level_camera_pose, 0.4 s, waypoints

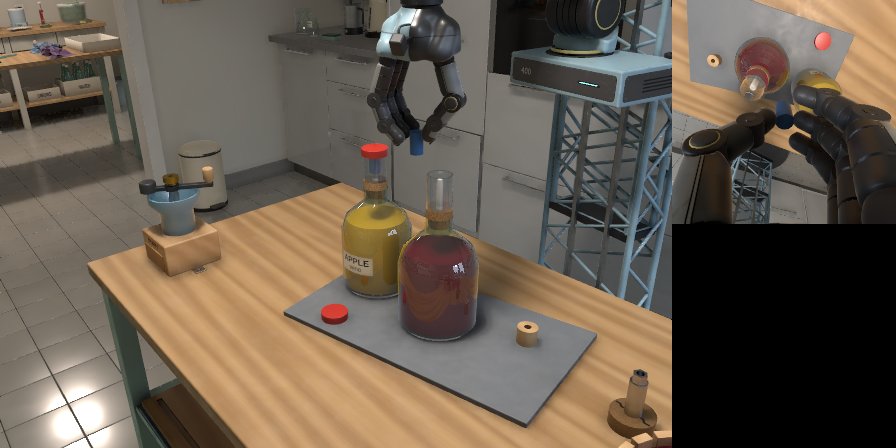R 111 259 910, -3 100 3, -88 -4 48, 17, tips 0 -21 176, 30 17 177, 0 20 178, -30 18 177. Camera 600, -2 42 91, 100 5 0
R528565477497600503412496548017t500500500i500500500m500500500r500500500

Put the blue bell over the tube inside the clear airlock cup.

R538567474498600503412497547003t500502499m500496499
